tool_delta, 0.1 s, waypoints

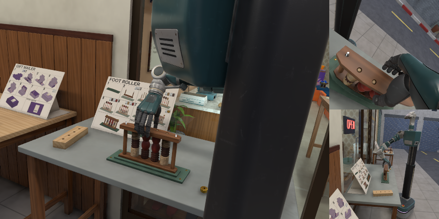R -21 347 889, 1 100 3, -38 3 -92, 67, tips 15 6 125, 21 87 126, 4 88 125, -13 88 121, -28 90 109. Base. Camera 504, 3 28 96, 100 -9 0

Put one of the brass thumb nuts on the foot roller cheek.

R500499460499499499499t500500500i500500500m500500500r500500500l500501500 B500500500
